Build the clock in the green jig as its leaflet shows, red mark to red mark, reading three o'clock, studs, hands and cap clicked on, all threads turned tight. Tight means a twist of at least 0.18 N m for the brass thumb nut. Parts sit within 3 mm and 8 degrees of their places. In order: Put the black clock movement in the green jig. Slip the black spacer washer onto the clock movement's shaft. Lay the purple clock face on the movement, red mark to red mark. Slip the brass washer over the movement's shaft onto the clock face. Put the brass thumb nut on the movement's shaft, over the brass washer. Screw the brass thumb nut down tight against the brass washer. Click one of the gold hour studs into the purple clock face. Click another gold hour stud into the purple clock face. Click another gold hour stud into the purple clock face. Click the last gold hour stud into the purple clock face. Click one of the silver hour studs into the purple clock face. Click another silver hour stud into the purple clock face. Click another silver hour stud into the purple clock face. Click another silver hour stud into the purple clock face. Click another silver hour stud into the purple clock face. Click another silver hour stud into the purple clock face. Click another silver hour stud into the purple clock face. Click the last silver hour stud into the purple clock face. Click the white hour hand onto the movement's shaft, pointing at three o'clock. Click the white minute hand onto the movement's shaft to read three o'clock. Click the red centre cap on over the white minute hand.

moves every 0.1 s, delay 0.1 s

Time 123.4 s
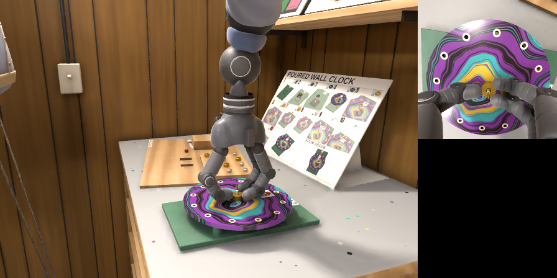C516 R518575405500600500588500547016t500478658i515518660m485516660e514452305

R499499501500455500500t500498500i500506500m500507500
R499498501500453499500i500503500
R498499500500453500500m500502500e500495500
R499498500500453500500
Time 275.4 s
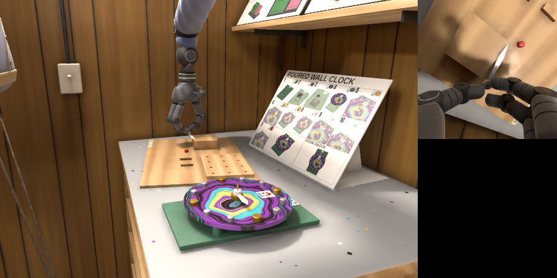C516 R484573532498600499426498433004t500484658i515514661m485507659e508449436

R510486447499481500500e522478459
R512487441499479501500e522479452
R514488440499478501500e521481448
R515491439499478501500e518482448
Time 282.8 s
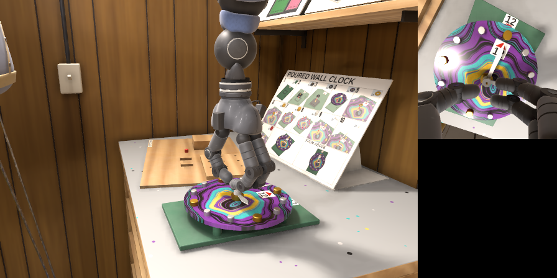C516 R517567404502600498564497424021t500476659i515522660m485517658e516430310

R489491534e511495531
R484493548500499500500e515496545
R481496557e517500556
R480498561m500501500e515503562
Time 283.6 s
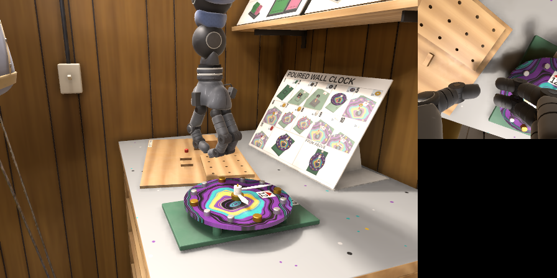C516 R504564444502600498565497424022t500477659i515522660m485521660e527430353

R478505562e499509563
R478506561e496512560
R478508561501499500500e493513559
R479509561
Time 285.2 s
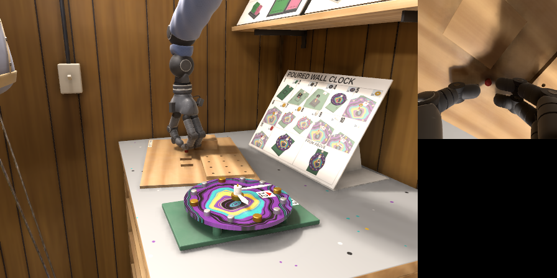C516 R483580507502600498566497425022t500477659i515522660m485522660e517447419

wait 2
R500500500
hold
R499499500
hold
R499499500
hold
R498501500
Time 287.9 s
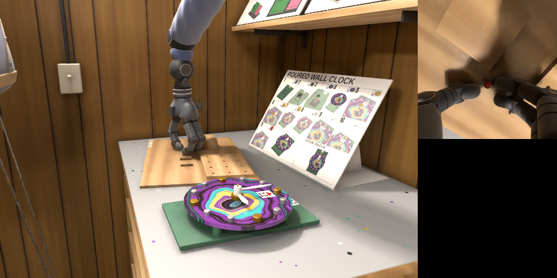C516 R483583507502600498566497425022t500477659i515522660m485522660e517449418

hold
Rt500505500i500495500m500495500
hold
Ri500495500m500495500
Rt500503500i500495500m500495500
Rt500503500i500495500m500495500
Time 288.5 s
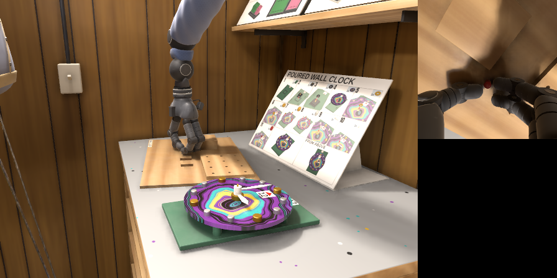C516 R483583507502600498566497425013t500482659i515518660m485517660e517449418

Rt500503500i500495500m500495500
Rt500504500i500495500m500495500
Rt500504500i500495500m500495500
Rt500499500i500499500m500495500
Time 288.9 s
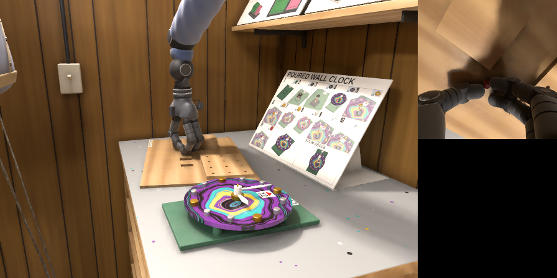C516 R483583507502600498566497425005t500485659i515512660m485512660e517449418

Rt500501498i500498498m500500499
Rt500503497i500497497m500500498
Ri500497498
Rt500504498i500496499m500499500
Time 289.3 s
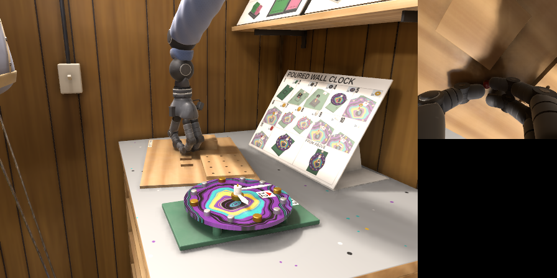C516 R483583507502600498566497425003t500485659i515512660m485509659e517449418

hold
R499495500
R499488498i500495498
R502482491
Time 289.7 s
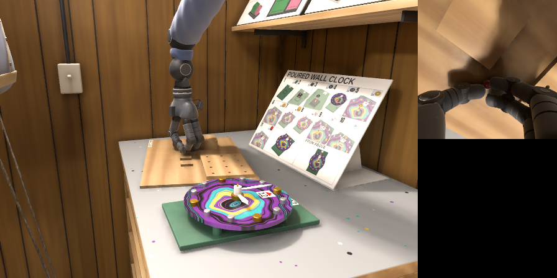C516 R483582507502600498566497425002t500485659i515512661m485508659e517448418

R506478480
R510477466
R514478454
R516481447
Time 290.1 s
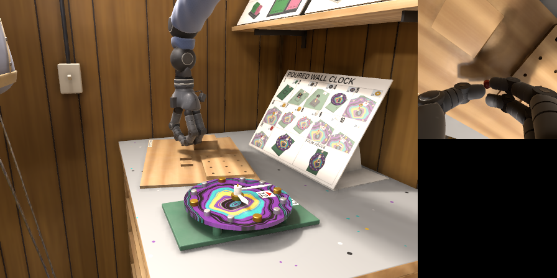C516 R486574497502600498566497425002t500485659i515512661m485508659e521442408

R517484445
R517487444e509486444
R518489444e506486444
R518489444
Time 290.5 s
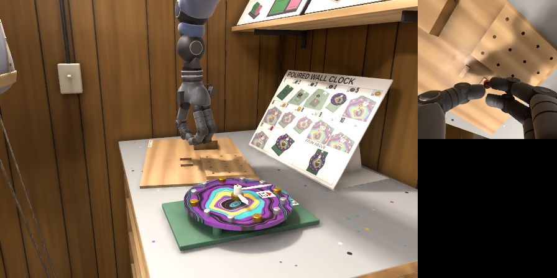C516 R494567473502600499566498425002t500485659i515512661m485508659e527435383

R518491443
R518492443
R518493443e495492439
R518494443e492491439
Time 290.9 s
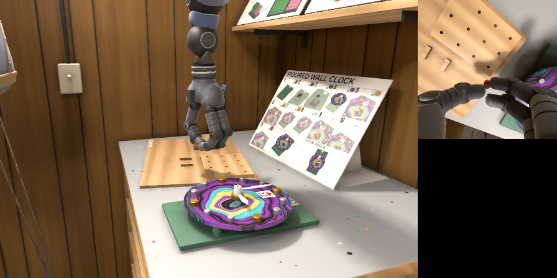C516 R502563448502600499566498425002t500485659i515512661m485508659e527430355

R518494443
R517495445
R515496449
R514498456e485498454
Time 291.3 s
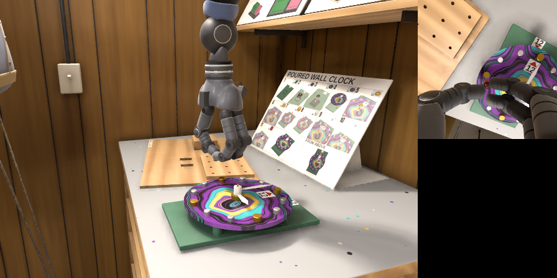C516 R511561422501600499566498425002t500485659i515512661m485508659e522427328

R511499465e487498465
R507500476
R504502484
R502503491
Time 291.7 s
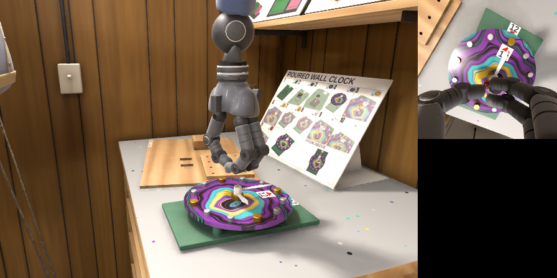C516 R516561406501600498566498425002t500485659i515512661m485508659e516426311

R501503497
R500502500
Rt500504499i500494497m500499500
R498499501
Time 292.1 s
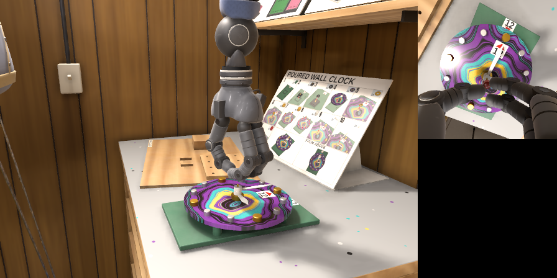C516 R517562403501600498566498425002t500485659i515512661m485508659e516428309

hold
hold
hold
hold
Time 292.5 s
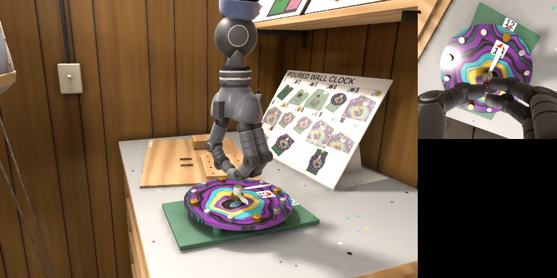C516 R517563404501600498566498425001t500485660i515512661m485507659e516428309

hold
R499498501
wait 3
R500504502
R500509502
R499508501
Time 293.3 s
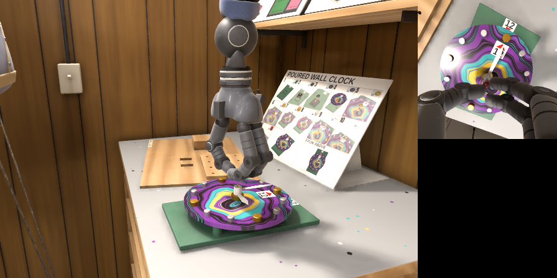C516 R517563404501600498566498425001t500485660i515512661m485507659e516428310

R499504500500499499500e501501501
R498502500
R497502500
hold
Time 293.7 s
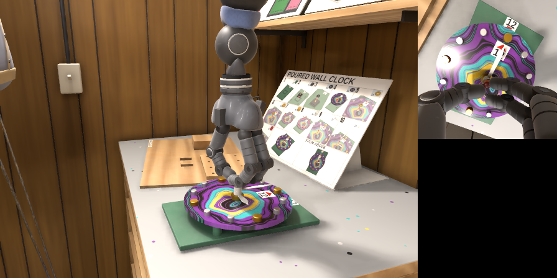C516 R517566404502600498567497426001t500485660i515512661m485507659e517429311

R499500500
hold
R499499501
hold
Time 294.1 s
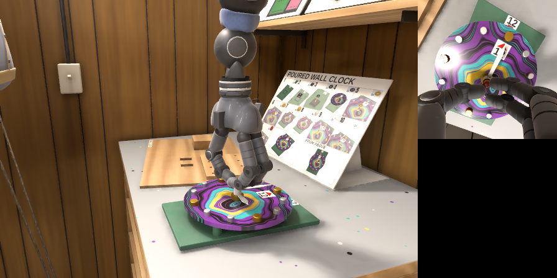C516 R517567404502600498567497426001t500486660i515512661m485507659e517430311

hold
R499499501t500504497i500493496m500499499
R499500501t500508495i500491495m500497498
R499501501t500509494i500489494m500496497
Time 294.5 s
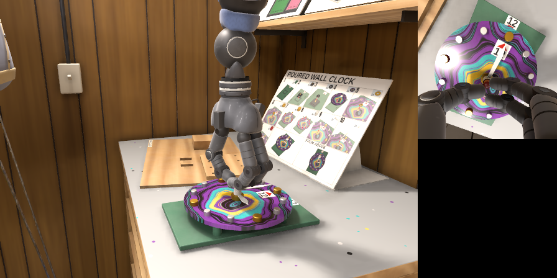C516 R517567404502600498567497426001t500486660i515512661m485507659e517430311

R499501501
R499502500t500510495i500488494m500497499
R499503500
R499504500
